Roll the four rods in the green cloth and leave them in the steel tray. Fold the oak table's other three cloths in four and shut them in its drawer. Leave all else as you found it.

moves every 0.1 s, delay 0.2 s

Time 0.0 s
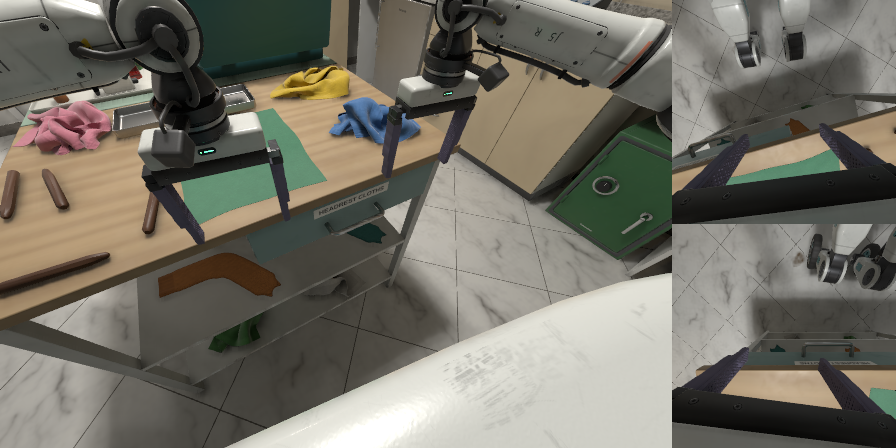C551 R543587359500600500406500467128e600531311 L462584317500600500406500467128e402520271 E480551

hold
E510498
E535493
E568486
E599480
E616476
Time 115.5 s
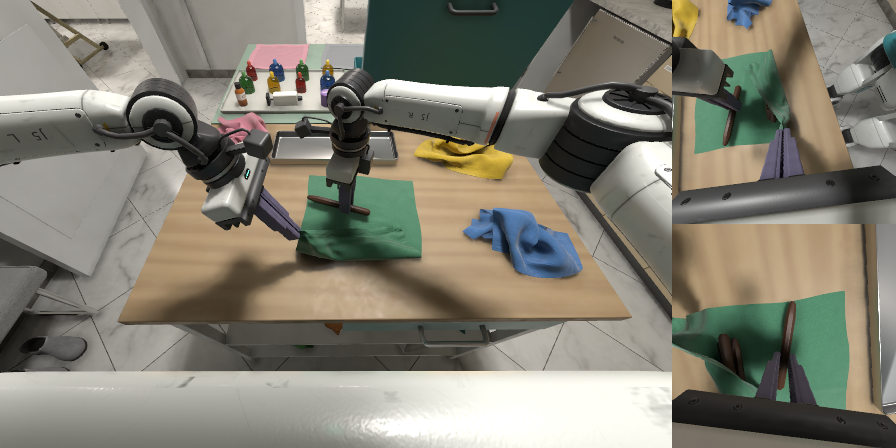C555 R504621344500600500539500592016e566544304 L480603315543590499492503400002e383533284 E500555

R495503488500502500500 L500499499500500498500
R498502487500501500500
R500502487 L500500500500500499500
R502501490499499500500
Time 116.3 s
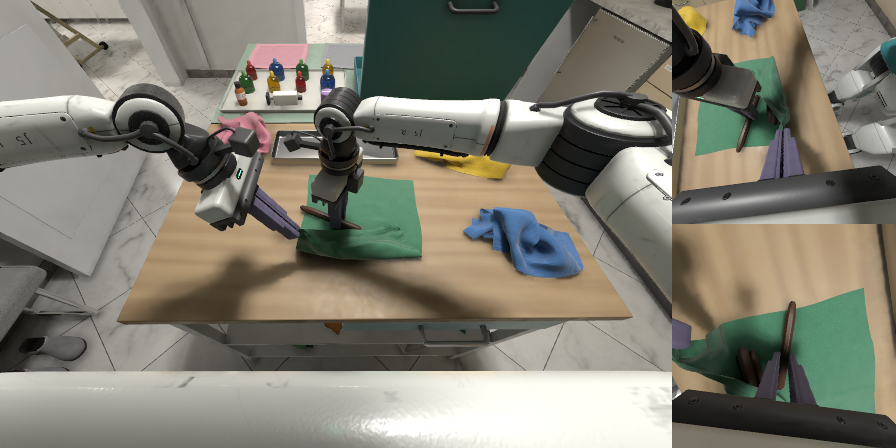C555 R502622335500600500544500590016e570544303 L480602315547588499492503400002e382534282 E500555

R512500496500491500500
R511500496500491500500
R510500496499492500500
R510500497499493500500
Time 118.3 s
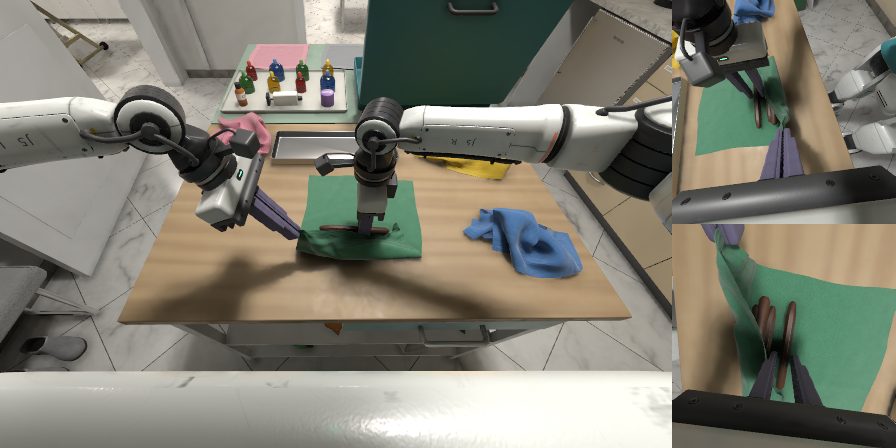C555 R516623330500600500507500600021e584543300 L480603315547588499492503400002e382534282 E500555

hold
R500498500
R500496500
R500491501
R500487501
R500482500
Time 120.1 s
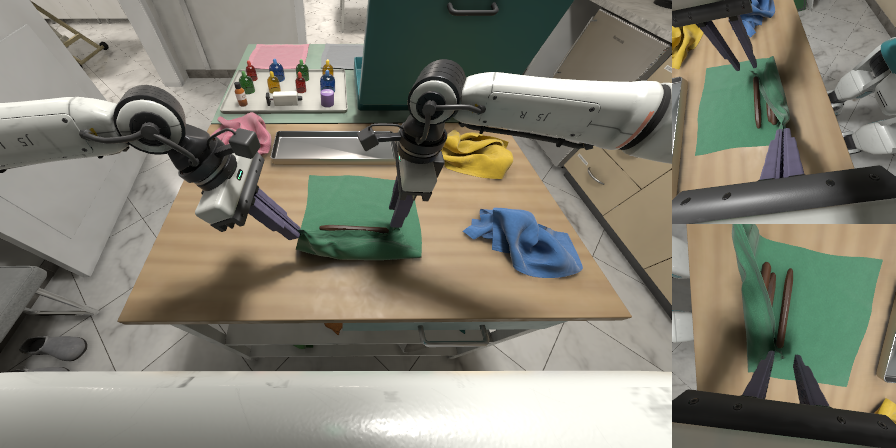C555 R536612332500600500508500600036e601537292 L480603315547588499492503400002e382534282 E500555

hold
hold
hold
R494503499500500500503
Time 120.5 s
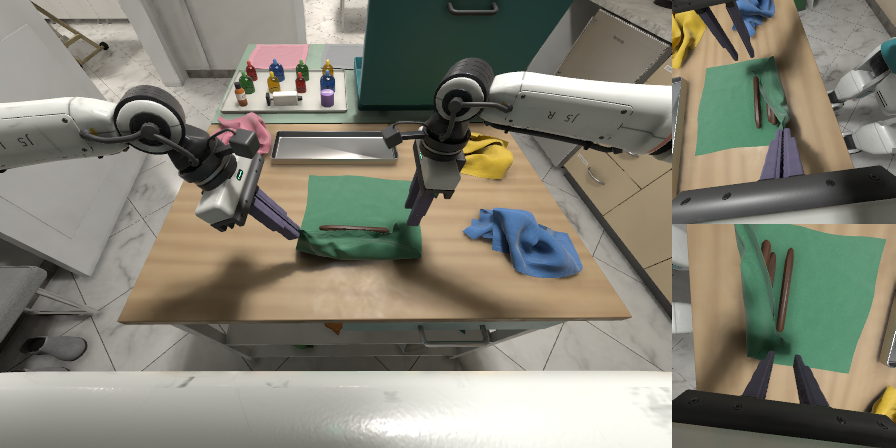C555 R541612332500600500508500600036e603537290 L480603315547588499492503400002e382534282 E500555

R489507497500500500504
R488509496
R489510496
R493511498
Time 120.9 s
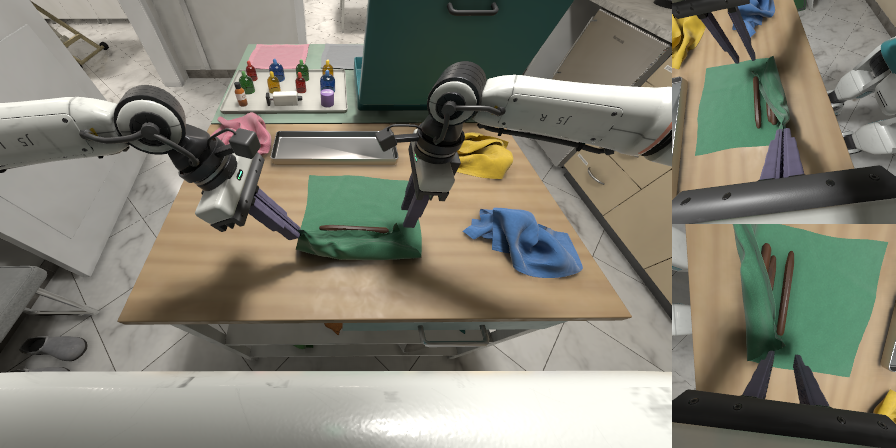C555 R538614331500600500508500600036e601539292 L480603315547588499492503400002e382534282 E500555

R498512499
R500513500
R500513500
R500510500
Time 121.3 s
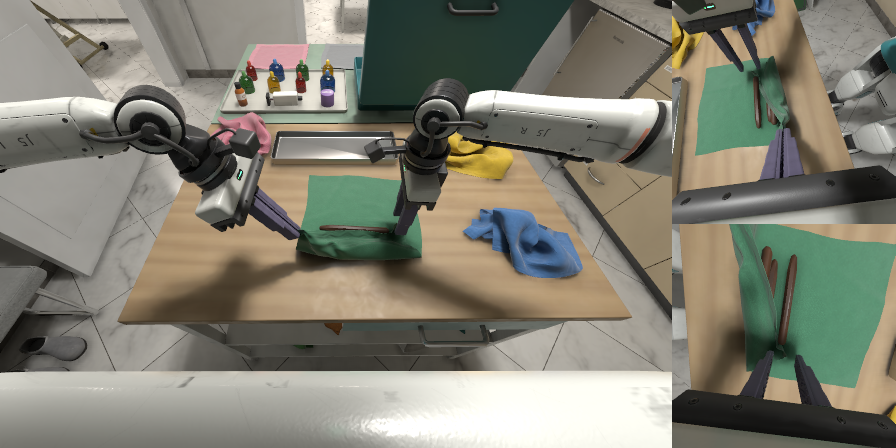C555 R536619330500600500508500600040e600541293 L480603315547588499492503400002e382534282 E500555

R499507500
hold
R500501500
R500500500501500500487
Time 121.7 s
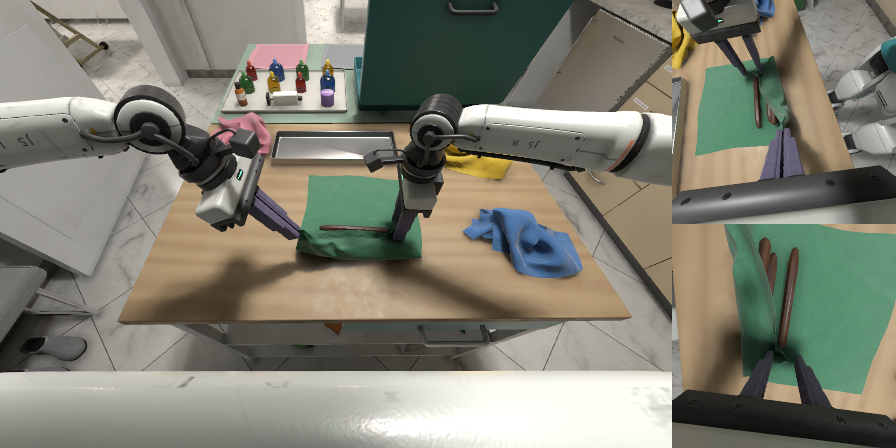C555 R535623331500600500508500600040e599543293 L480603315547588499492503400002e382534282 E500555

hold
hold
hold
R500499501500500500487
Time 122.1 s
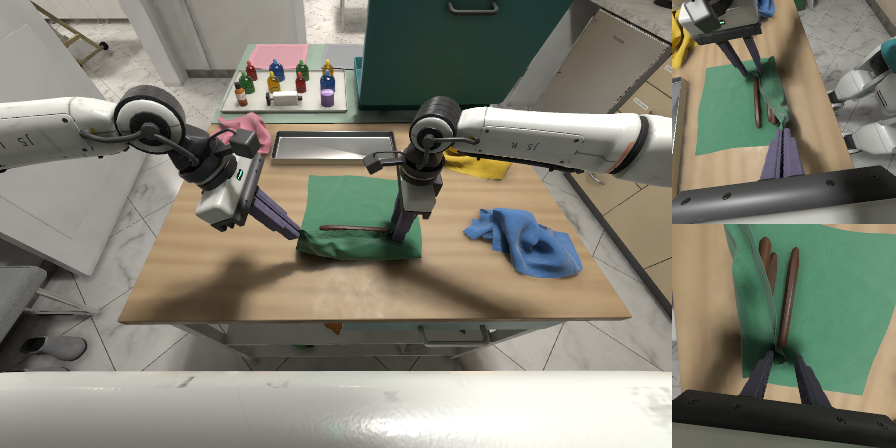C555 R535623331500600500508500600032e599543293 L480603315547588499492503400002e382534282 E500555

hold
R500499500
R500499500500500500493
R500499500500500500493
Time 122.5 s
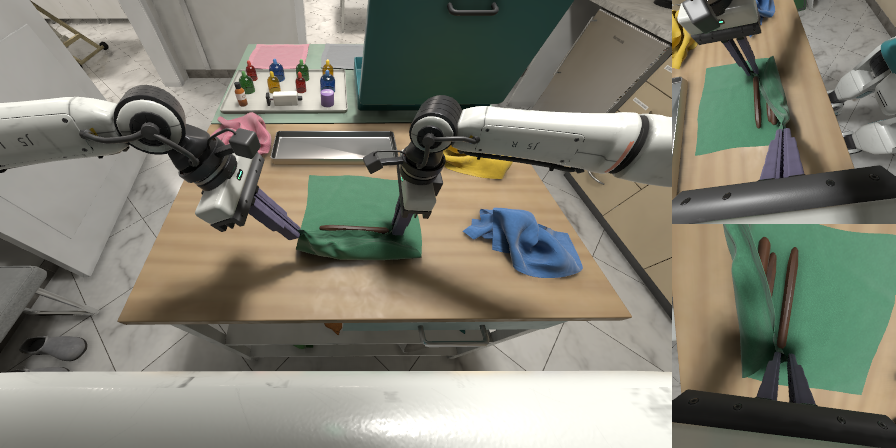C555 R536623331500600500508500600014e599543293 L480603315547588499492503400002e382534282 E500555

R500500500500500500495
R500500500
hold
hold
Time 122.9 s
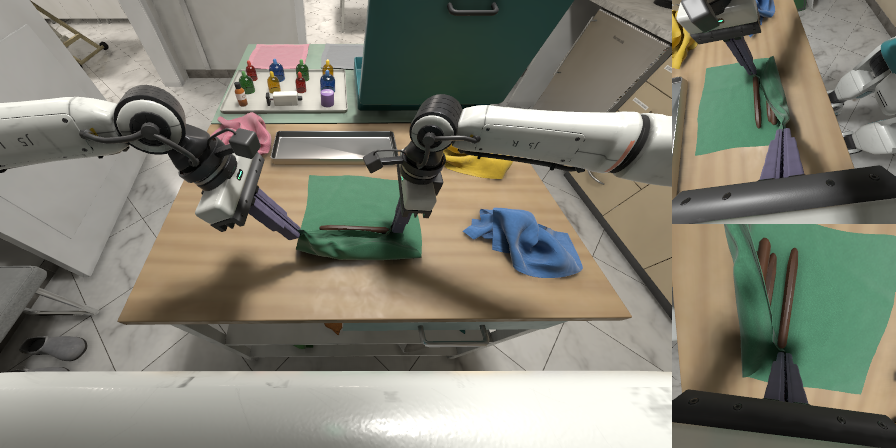C555 R535622331500600500508500600002e599543293 L480603315547588499492503400002e382534282 E500555

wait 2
R505495498499500501500e504495498 L500501504499500503500
R509490496498500502500e509493495 L500503507499500505500
R512486494497500502500e513494492 L501505510498500507500
R513484492497500502500e514493491 L500506511497500508500
R514484492497500503500 L500505512497500509500
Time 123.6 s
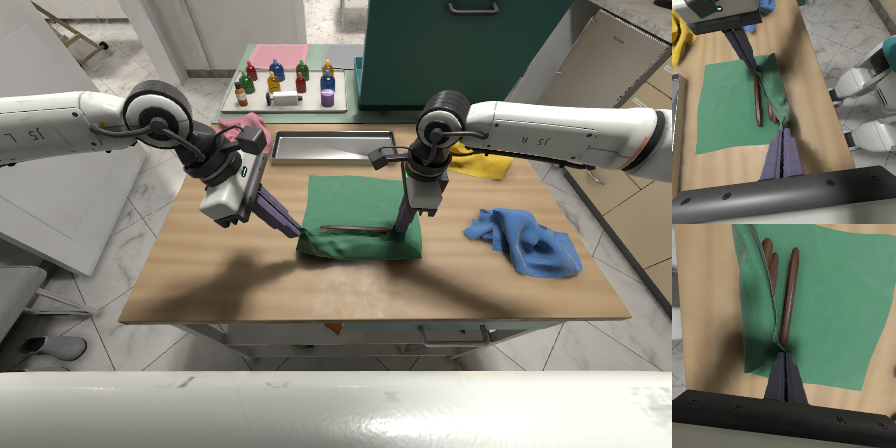C555 R538620330498600499508502600002e603541290 L480604317543590498492501400002e386533286 E500555

R514485493497500503500 L500506512497501509500
R511488495496500502500 L500506513497501509500
R508492497495500501500 L500507513497500509500
R505497500495500500500 L499508513496500508500
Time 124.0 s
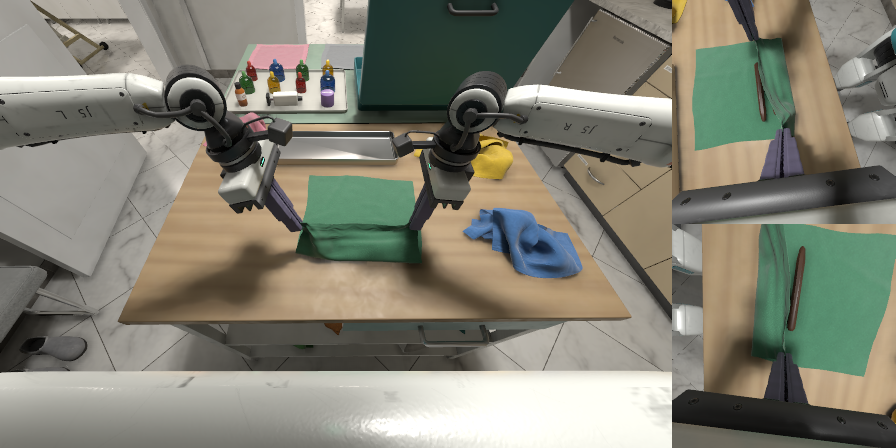C555 R544613326494600495508506600002e609538286 L480606323530595493491495400002e396531294 E500555

R504501504494500499500 L499508514494501507500
R502504507492500498500 L500508514493501506500
R501506509491500498500 L500509514492501506500
R501506509492499498500 L500510512492501505500
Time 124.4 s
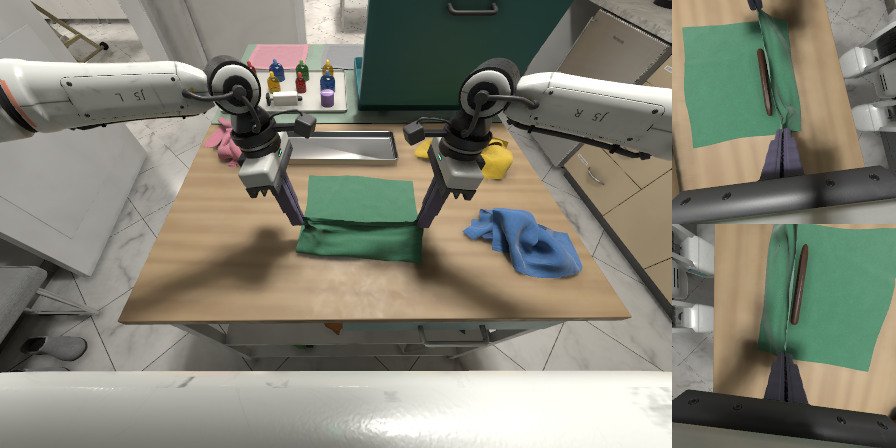C555 R546612327494599486508515599002e606538288 L480610329518597485492486401002e407532300 E500555

R501507508494499498500 L500510510493501505500
R500508506495500498500 L500511507495501505500
R500510504495500498500 L501512505496501505500
R500512503496499498500 L500513504496502505500
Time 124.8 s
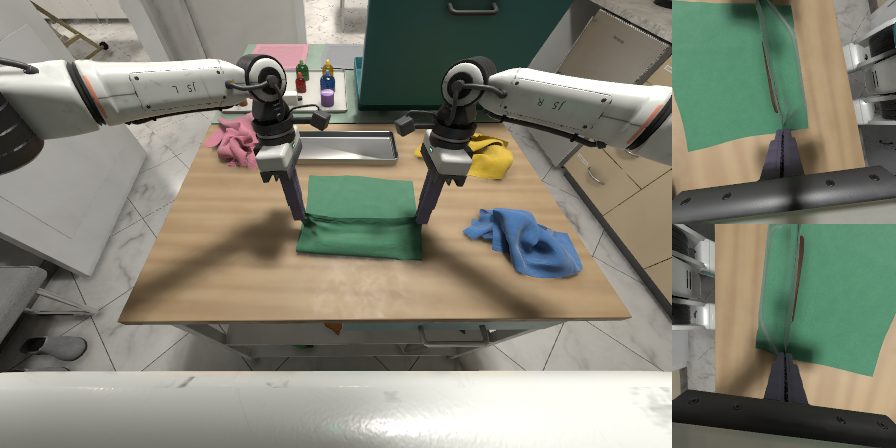C555 R547615331497596474508526596002e598540293 L480614334510596473492474404002e419536304 E500555

R500512503497499499500 L500513504496502505500
R500511503497500499500 L500511504497501504500
R500509502497500499500 L500509503498501503500
R500505501 L499506502499501502500
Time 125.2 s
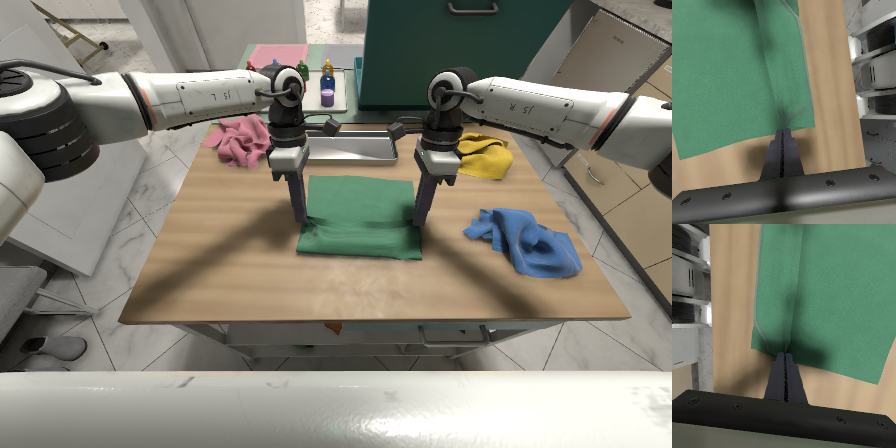C555 R547620332499595468508532594002e593543296 L481619335502594467492467406002e429540306 E500555

hold
hold
hold
R500500503 L500500502
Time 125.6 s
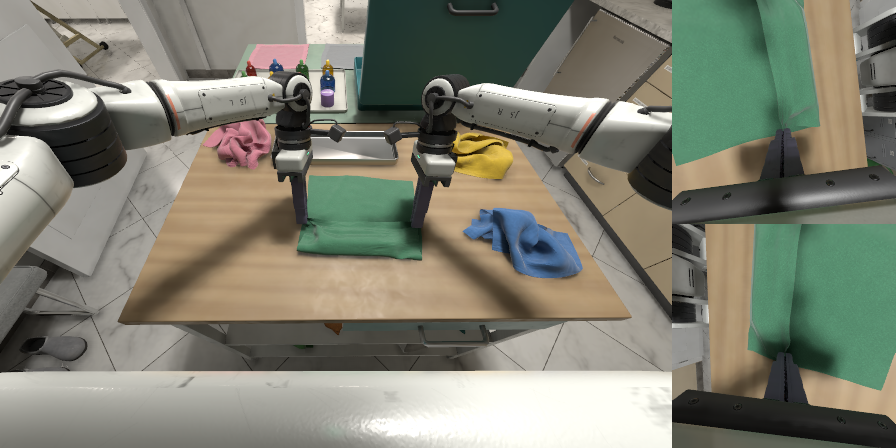C555 R547622332499594466508534594002e592544297 L480622336500594465491465407002e431541306 E500555

R500500505 L500500504
R500500506 L500500505
R500501506 L501500505
R500501506 L501500506
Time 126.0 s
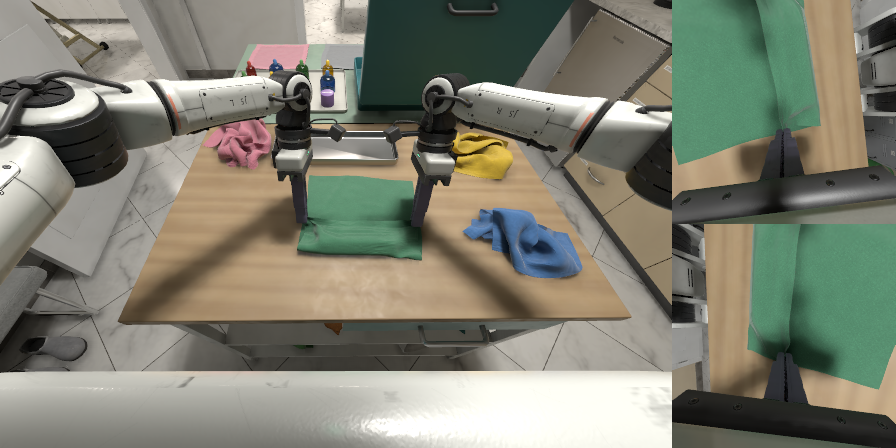C555 R547622334499594466508534594002e590544297 L480622337500594465491466407002e432541306 E500555

R500500507 L500501506
R500500506 L499501505
R500500504 L500501504
R500501503 L500501503
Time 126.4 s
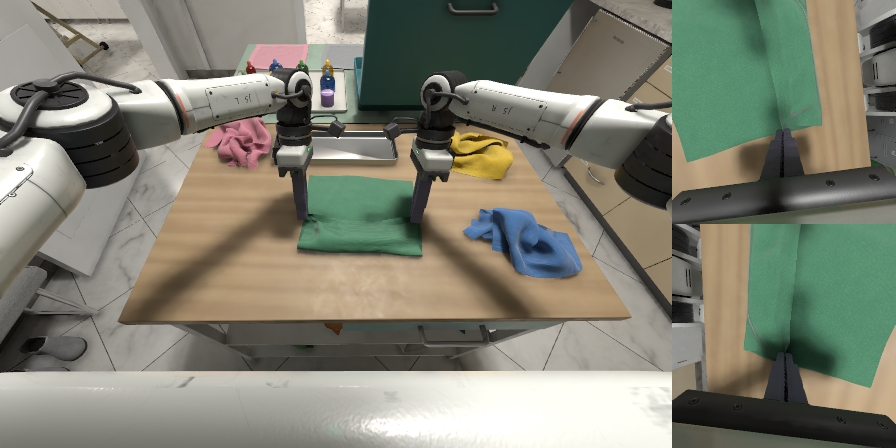C555 R547622337499594466508534594002e588544298 L481622340500594465492465407002e435542306 E500555

R500502502 L500502502
R500503501 L500502501
R500503501 L500502501
hold
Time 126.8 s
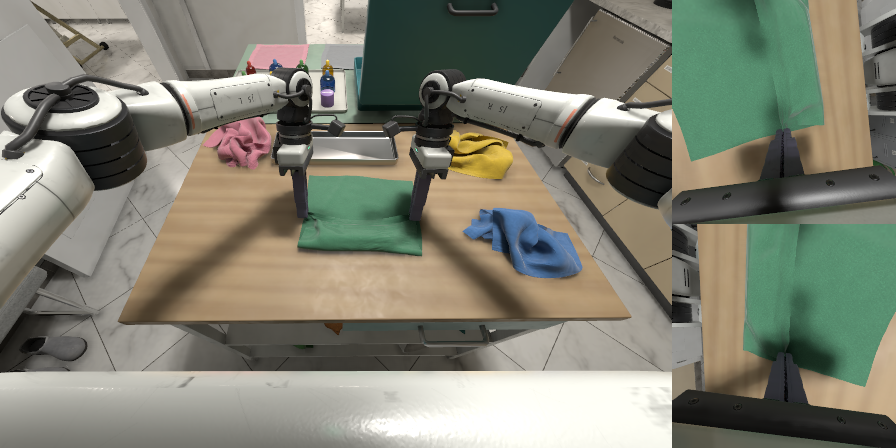C555 R547622338499594466508534594002e587545299 L481622341500594465491465407002e436542306 E500555

hold
hold
hold
R501500502501500500500 L500500502501500500500
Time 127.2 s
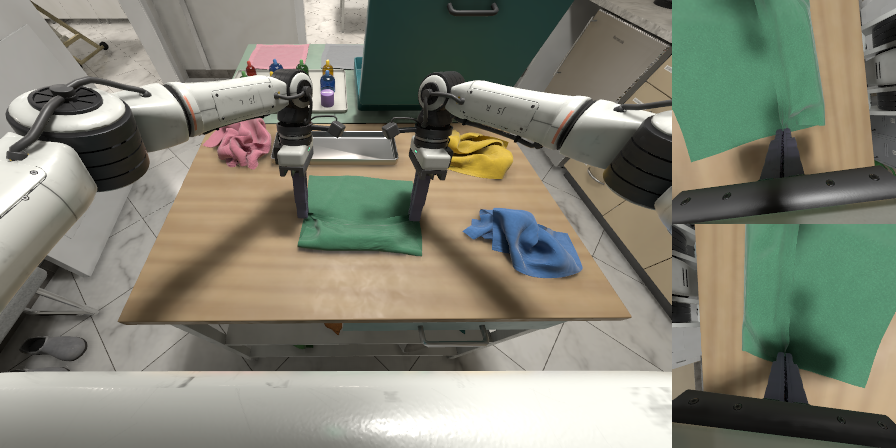C555 R547623338499594466508534594002e587545299 L481623341500594465491466407002e436542306 E500555

R501500504502500500500 L500500504502500500500
R501499505503500500500 L500500506503500500500
R501499506503500500500 L500500507503500500500
R501500507504500500500 L500499507504500500500
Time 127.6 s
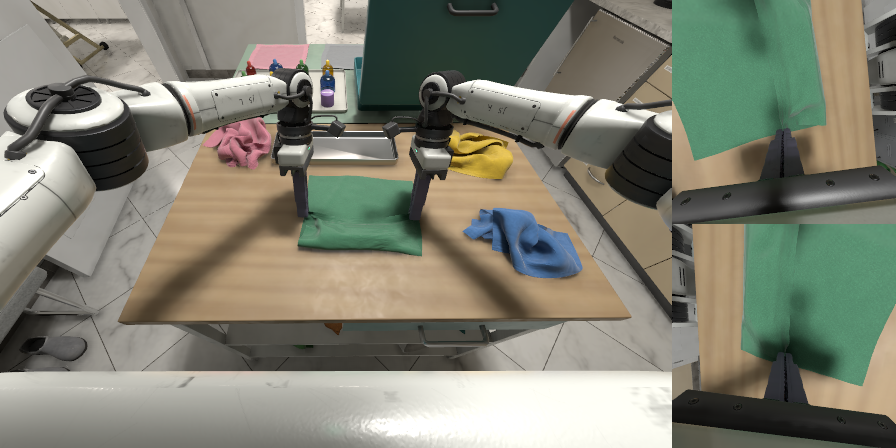C555 R547623339500595469508531595002e587545298 L481623343500595468491468406002e436542306 E500555

R501500507504500500500 L501499507504500500500
R502499507504500500500 L500500508504500500500
R502500508504500500500 L500501508504500500500
R501500507504500500500 L500500507504500500500
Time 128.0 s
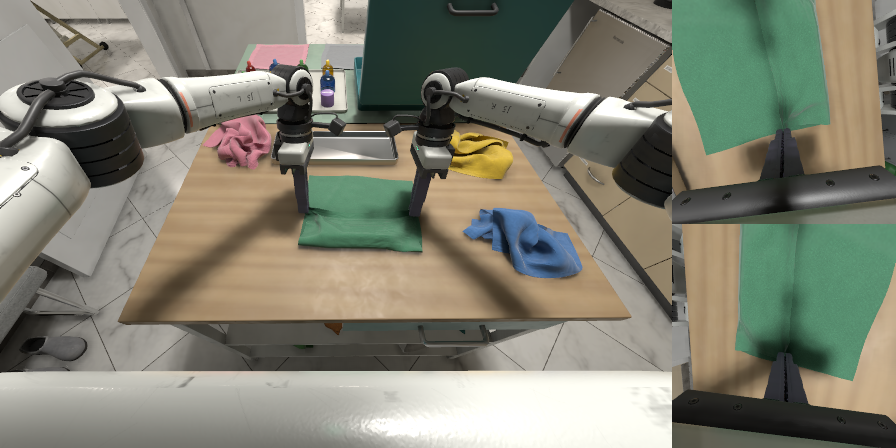C555 R548623342500597474508526596002e588544298 L481623346500596474491474404002e435541306 E500555

R501500506503500500500 L500499507503500500500
R501500506502500500500 L500499506502500500500
R501500505 L500500505
R500500504 L500501504501500500500
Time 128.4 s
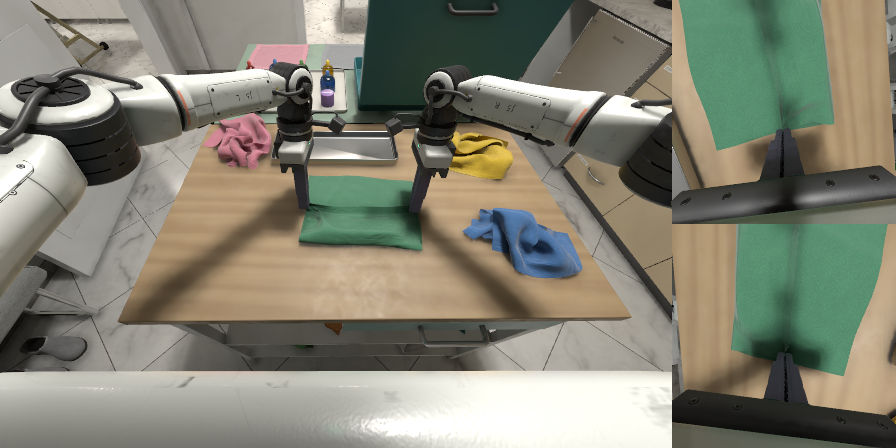C555 R548623345500598479508521597002e589544298 L481622349500598478491478403002e435540306 E500555

R500501503 L500502503
R500502502 L500502502
R500502501 L500502501
hold
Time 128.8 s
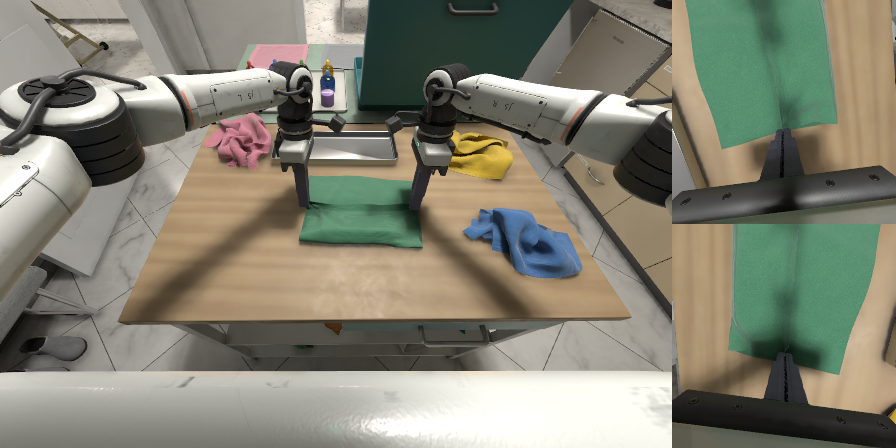C555 R548623347500598479508521597002e588544298 L481623350500598479491479403002e436541306 E500555

hold
hold
hold
hold
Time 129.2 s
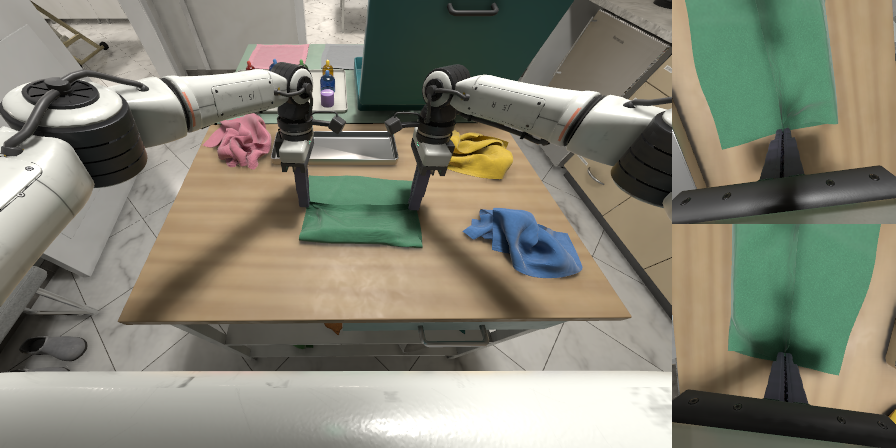C555 R548623347500598479508521597002e588544298 L481623350500598479491479403002e437541306 E500555

hold
hold
hold
hold
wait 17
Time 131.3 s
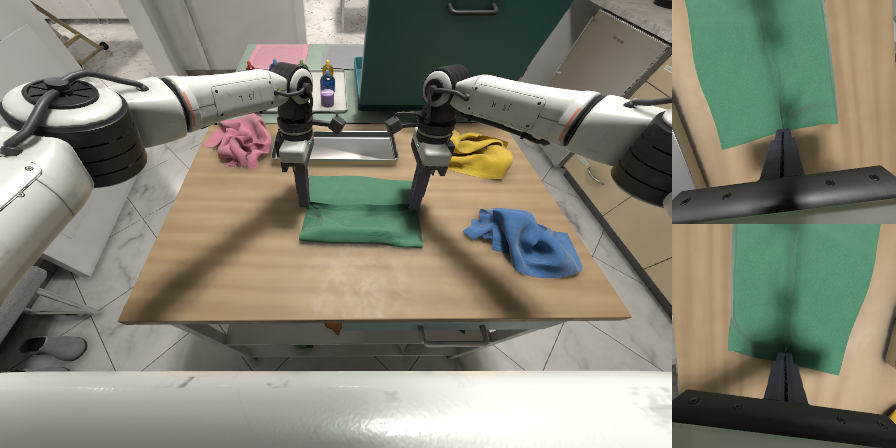C555 R548623347500598479508521597002e588544298 L481623350500598479491479403002e437541306 E500555

R500501501500500500514 L500500501500500500514
hold
hold
hold
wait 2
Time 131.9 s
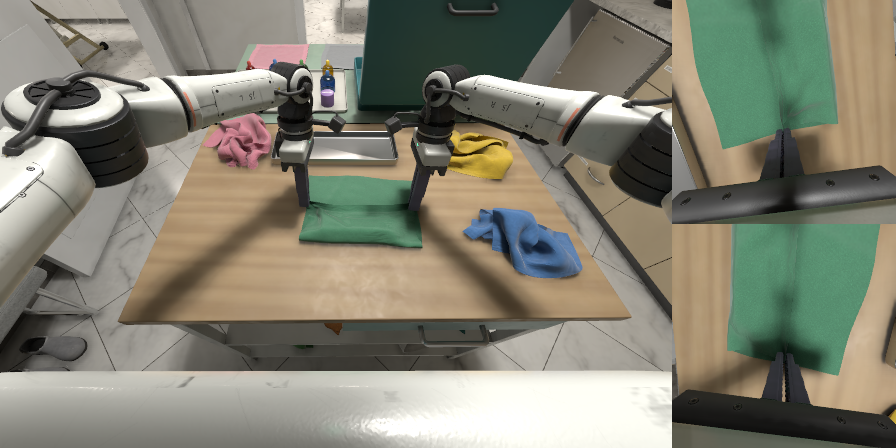C555 R548623347500598479508521597016e587544298 L481623351500598479491479403016e437541306 E500555

R500498500500500500507 L500498500500500500507
R500491502 L500492502
R500485504501500500507 L500486504500500500507
R500483505 L500483505
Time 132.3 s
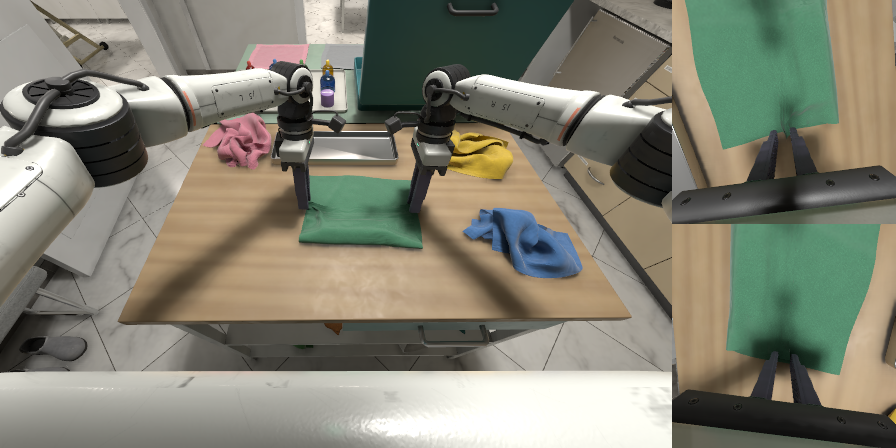C555 R548622347500598479508521597023e587543298 L481622351500598479491479403023e437540306 E500555

R500485503500500500510 L501484503500499500510
R497490500500500501500 L502490500500499499500
R493495496501500503510 L504495496501500497510
R489497492502501505500 L508497492503499495500
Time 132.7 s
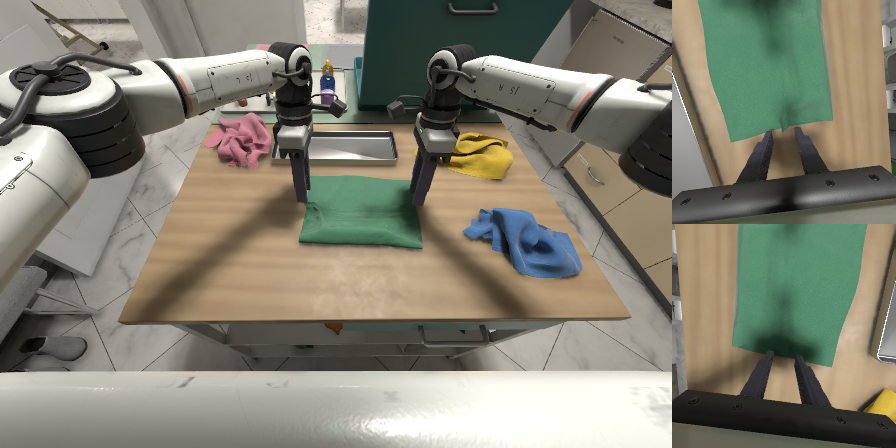C555 R548616349499598480508520598040e587540299 L481616352501598479492479403040e437537306 E500555

R485498488503501506510 L512497488504498494510
R483499486504501508500 L514498485504498493500
R480498484505501509510 L516499483504499491510
R478498483505501510500 L518498482505499490500
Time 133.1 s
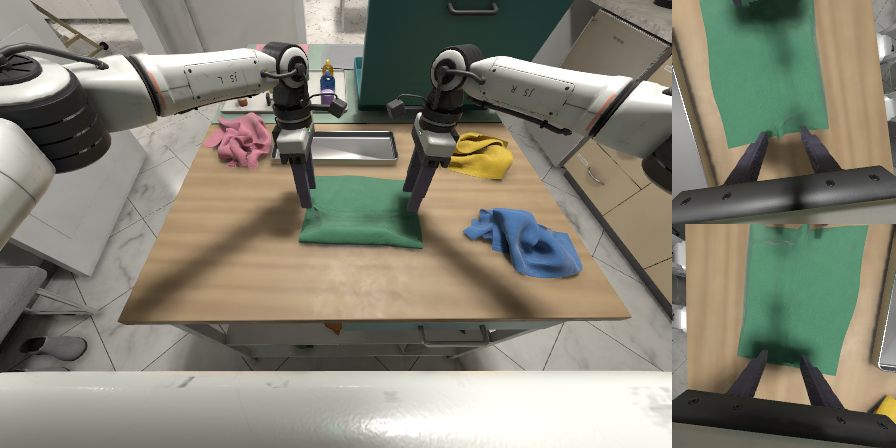C555 R542615344490598485507516598060e595541295 L486614347510598484492485401060e427535306 E500555

R477498482505501510510 L518498481505499490510
R477499483505501511500e517502489 L518499481505499489500
R478499483504501511510 L518499481504499490510
R480499484504500510500 L517499483504499491500
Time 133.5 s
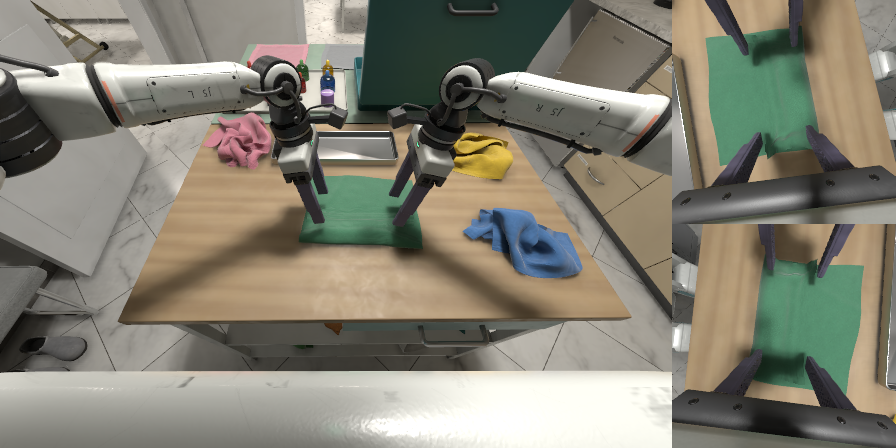C555 R531614337475597494507508599080e603542290 L494614339525597493492494400080e415536303 E500555

R482499486504500508510 L515500485504499491510
R485500488503500506500 L512500487503500493500e489500496
R489500492502500505500 L508499491502500495500
R495500496 L504499496
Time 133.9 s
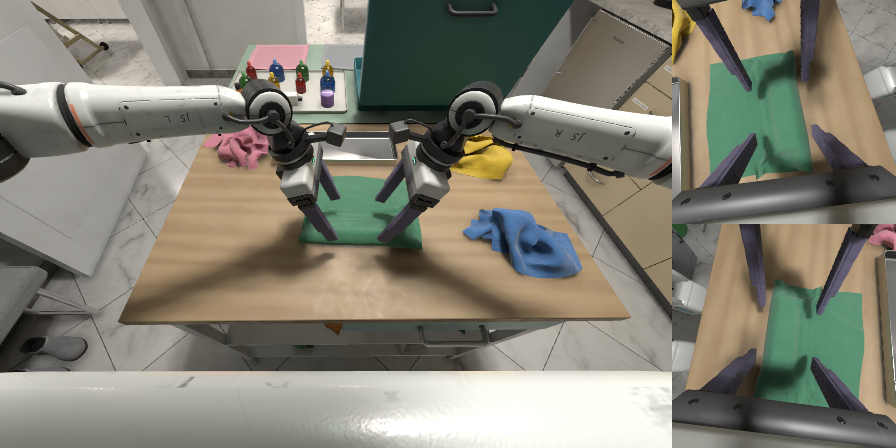C555 R523613330464593500507503600100e608544286 L501613332537593499493501400100e409536301 E500555

hold
hold
hold
R500506500 L500506499500500500497
R500513500500500500496 L500513499500500500496
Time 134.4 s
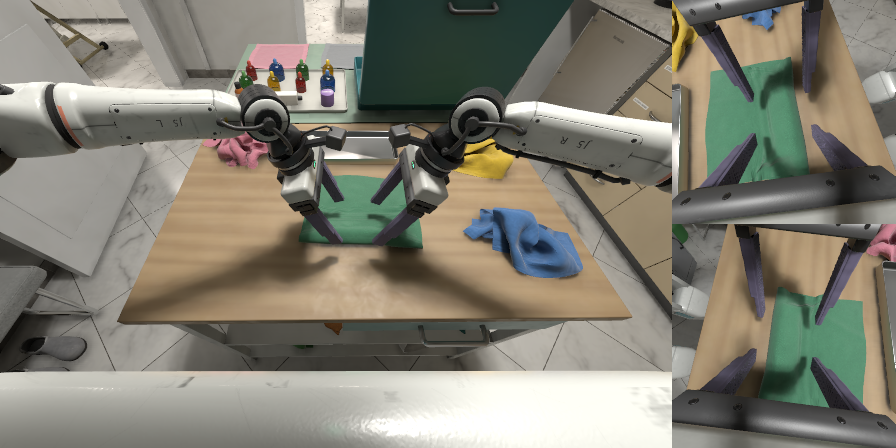C555 R522613329461592500507502600100e609545285 L501613331539592499493502400100e408536300 E500555

R500517500 L500517500
R500517500500500500495 L500518500
R500515499 L500515500
R501511500500500500497 L500511500
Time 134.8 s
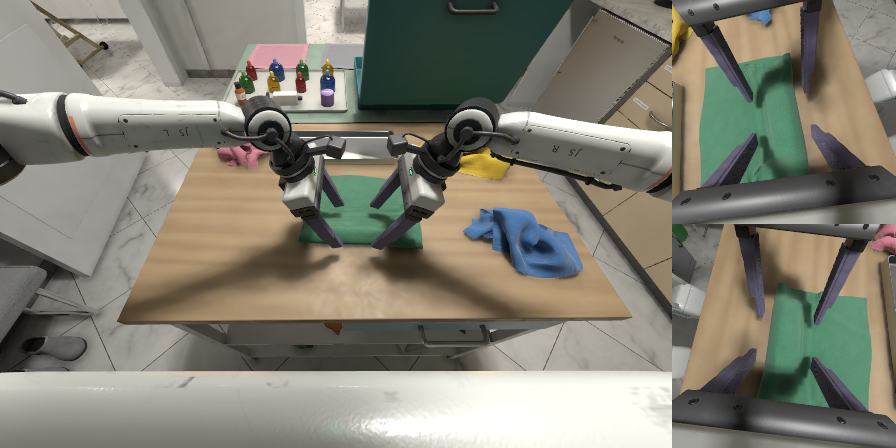C555 R522619329461592500507502600100e608548285 L502619330539592499493502400096e409539301 E500555

R501506501 L500505500
hold
L499500500500500500497
R500500500500500500495 L499500500500500500495
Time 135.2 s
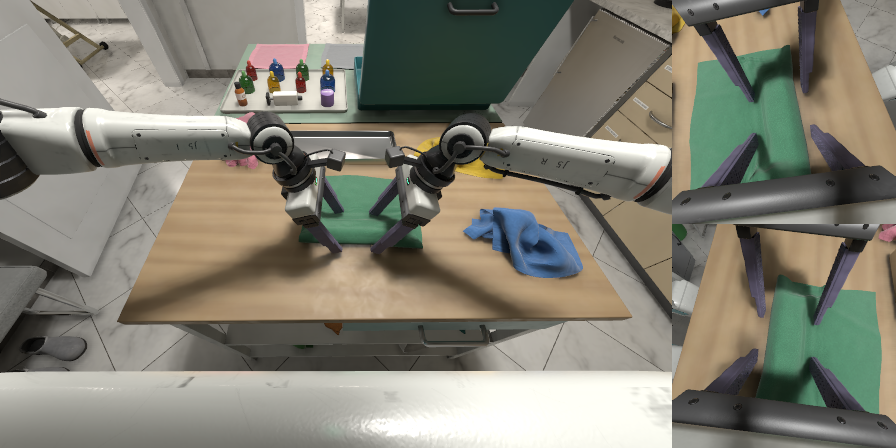C555 R522623329461592500507503600094e608549285 L502623330539592499493502400096e409541301 E500555

hold
R500500500500500500495
L500500500500500500495
R500500500500500500495
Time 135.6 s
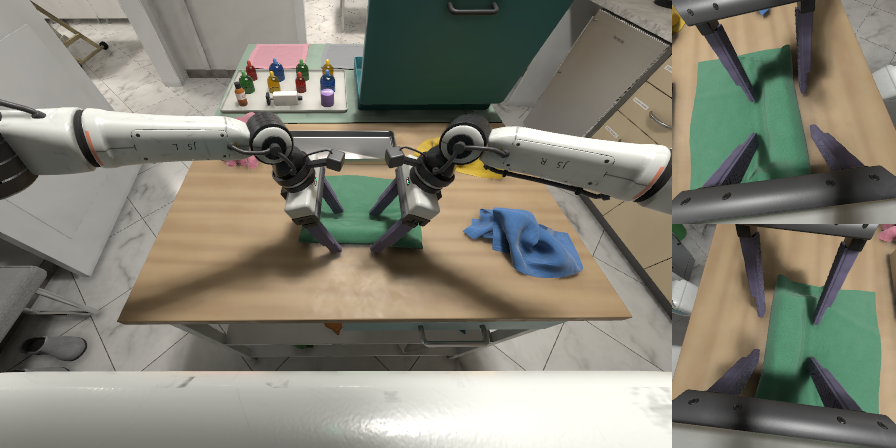C555 R522623329461592500507503600084e608549285 L501623330539592499493502400091e409541301 E500555

L500500500500500500495
R500500500500500500495
L500500500500500500495
R500500500500500500495
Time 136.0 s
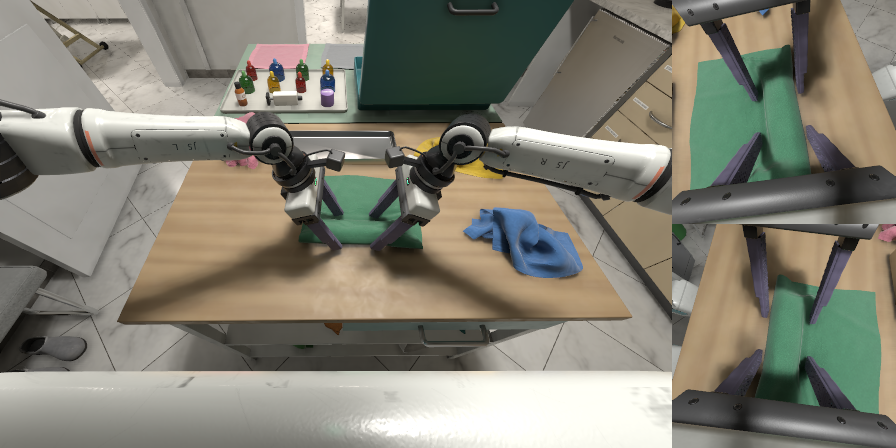C555 R522623329461592500507502600074e608549285 L501623330539592499493502400081e409541301 E500555

L500500500500500500495
R500500500500500500495
L500500500500500500495
R500500500500500500495
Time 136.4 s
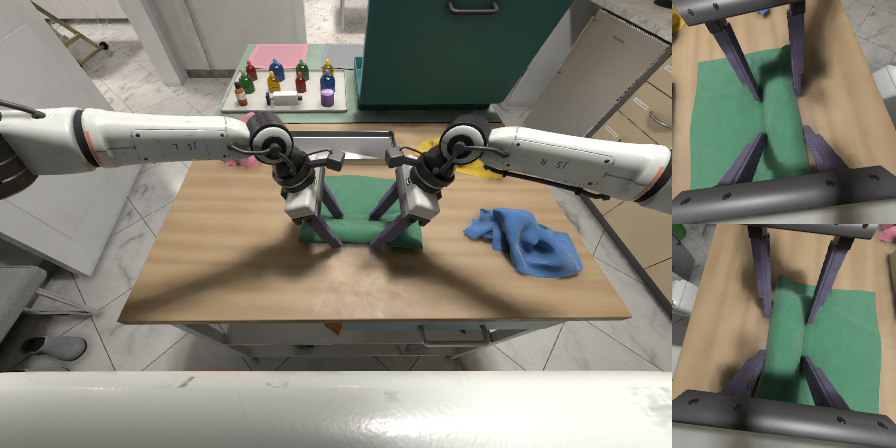C555 R522623329461592500506503600064e608549285 L501623330539592499493502400071e409541301 E500555

L500500500500500500495
R500500500500500500495
L500500500500500500495
R500500500500500500495
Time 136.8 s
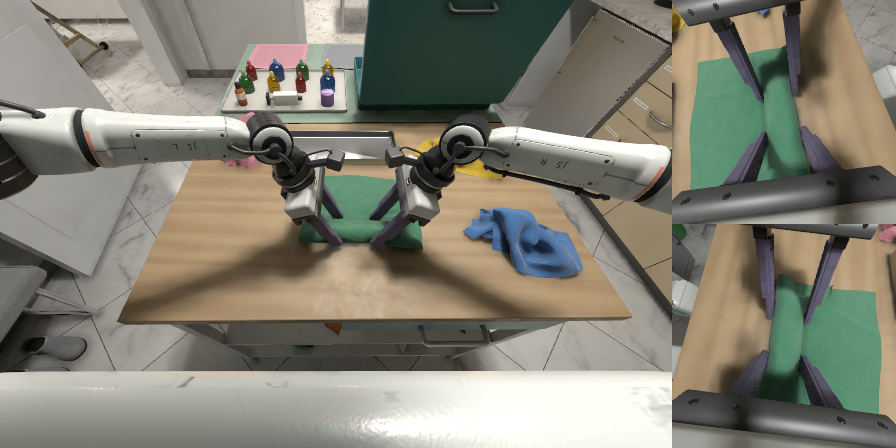C555 R522623329461592500506503600054e608549285 L501623330539592499493502400061e409541301 E500555

L500500500500500500495
R500500500500500500495
L500500500500500500495
R500500500500500500495
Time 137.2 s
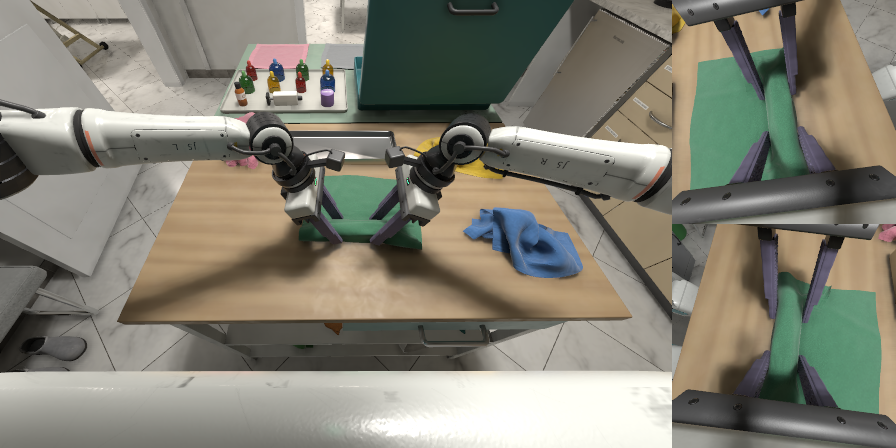C555 R522623329461592500506503600045e608549285 L501623330539592499493502400051e409541301 E500555

L500500500500500500495
R500500500500500500495
L500500500500500500495
R500500500500500500495
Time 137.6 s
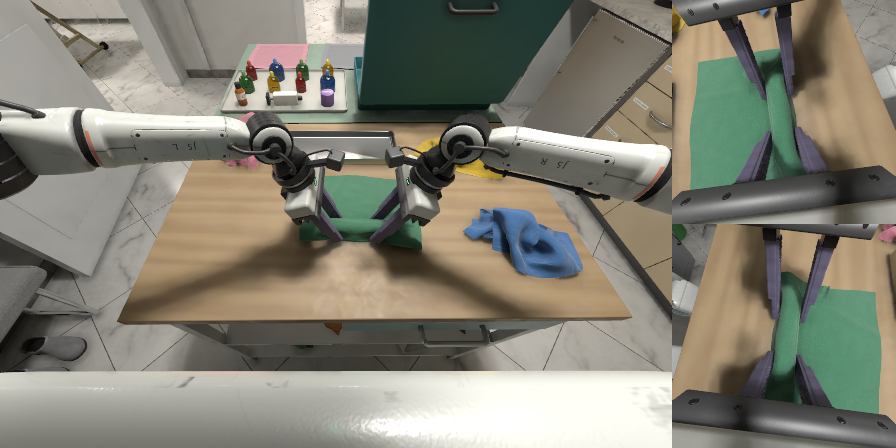C555 R522623329461592500506503600036e608549285 L501623330539592499493502400041e409541301 E500555

L500500500500500500495
R500500500501500500495
hold
R500501500500500500500
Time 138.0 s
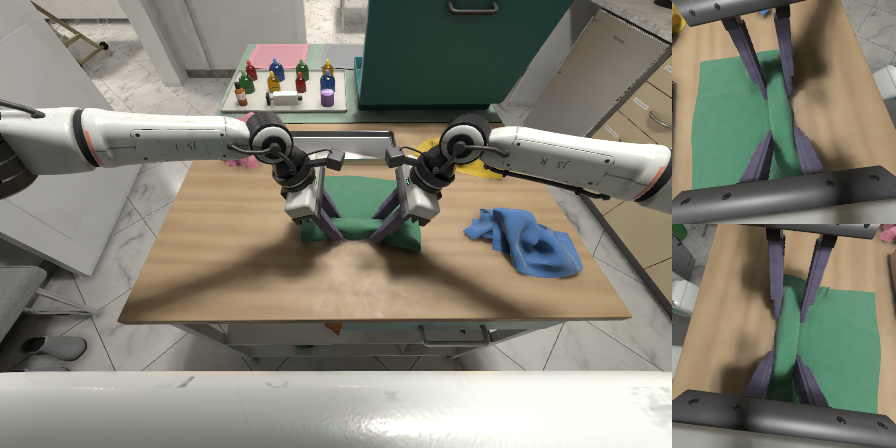C555 R522623329461592500506503600035e608549285 L501622331539592500493502400036e409541301 E500555

L500502498500501500495
hold
hold
hold
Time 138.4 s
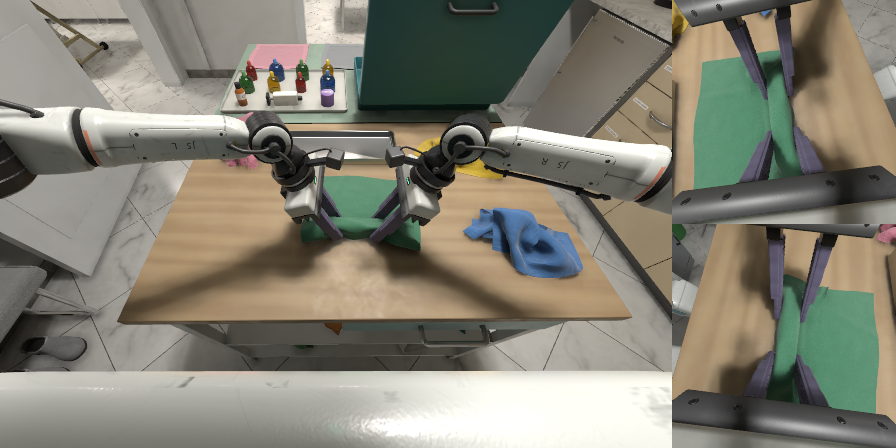C555 R522623330461592501507502600035e608549285 L501622331540592500493503400036e409541300 E500555

R500501498
hold
hold
hold
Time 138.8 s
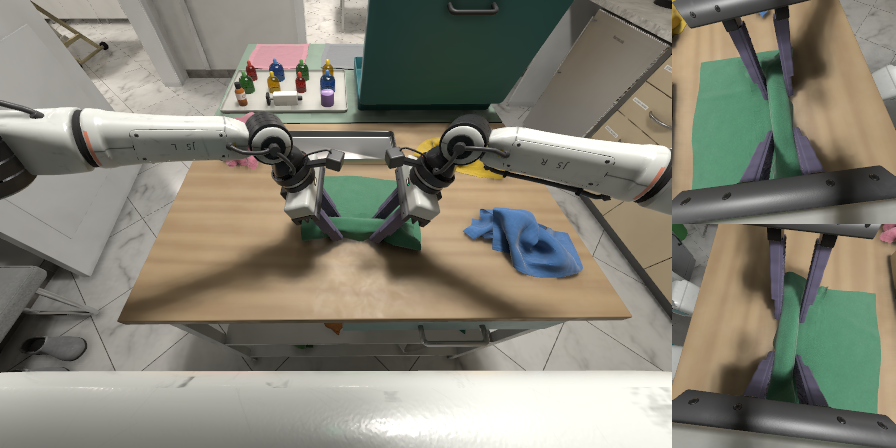C555 R522622329461592500506502600034e608549286 L501622330540592499493503400034e409541301 E500555

R501500501500500500495 L500502501500500500495
R501499501 L500501500499500500500
R500496500499501500500 L499497499498500500500
R500492498497501500500 L499493498497500501500
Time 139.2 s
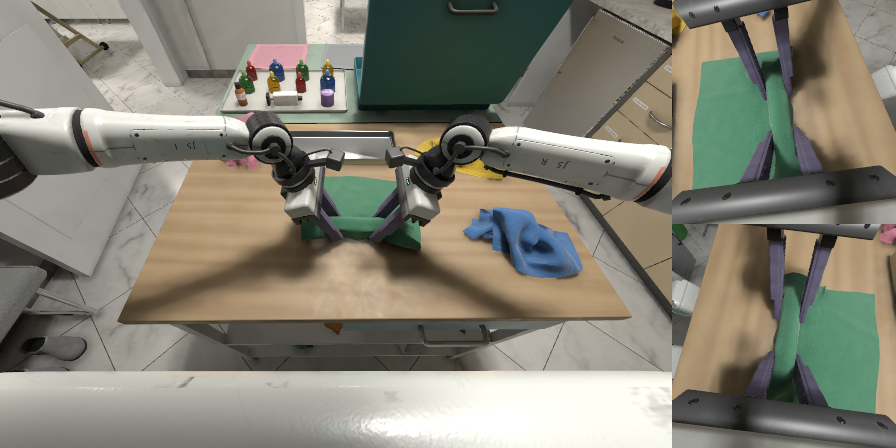C555 R522622329461592500506503600034e608549285 L502622330540592499493502400034e409541301 E500555

R500490498495500500500 L499491498495500501500
R501491497494500500500 L500492497493500500500
R500492496492501500500 L500493495492500500500
R500492494489501500500 L499492494490500500500
